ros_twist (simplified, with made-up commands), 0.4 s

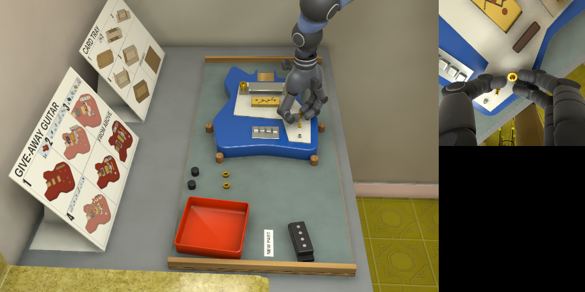R 680 -294 60, -1 0 -100, -59 -81 1, 13, tips 0 -20 158, 15 18 161, -15 12 159. Base. Camera 490 762 911, 29 -68 -67, -93 -35 -5

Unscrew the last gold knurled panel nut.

twist: {linear: {x: 0.011, y: 0.008, z: 0.001}, angular: {x: -0.01, y: 0.00, z: -1.79}}
gripper: {position: 0.017}
thumb: {thumb_x: 0.000, thumb_y: 0.000, thumb_z: 0.000}
index: {index_x: 0.000, index_y: -0.001, index_z: -0.003}
middle: {middle_x: 0.000, middle_y: 0.010, middle_z: 0.000}
cmd_vel: {linear: {x: 0.000, y: 0.000}, angular: {z: 0.000}}
